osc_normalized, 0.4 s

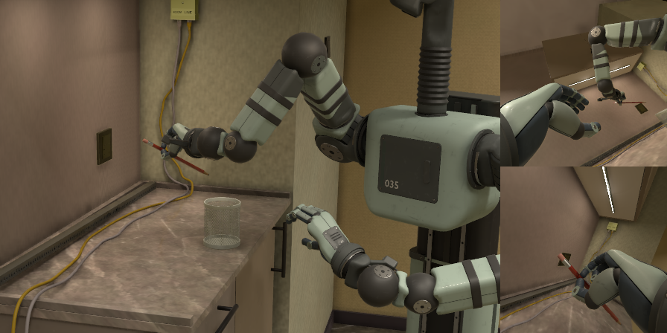R 363 -503 237, 10 -76 -65, -57 -58 59, 0, tips 15 30 90, 16 46 91, 5 38 54, -8 35 49. L 436 -29 174, -21 -94 -25, -16 29 -94, 36, tips 12 -15 104, 17 -64 105, 3 -63 106, -10 -64 102. Camera 1569 872 609, -72 -66 -22, -68 73 2

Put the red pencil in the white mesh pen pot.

[-0.227, -0.028, 0.075, -0.235, -0.188, -0.337, 1.00, 0.000, 0.000, 0.000, 0.000, 0.000, 0.000, 0.000, 0.000, 0.000, 0.000, 0.000, 0.000, 0.000, 0.000, 0.000, 0.000, 0.000, 0.000, 0.10, 0.000, 0.000, 0.000, 0.000, 0.000, 0.000, 0.000, 0.000, 0.000, 0.000, 0.000, 0.000]
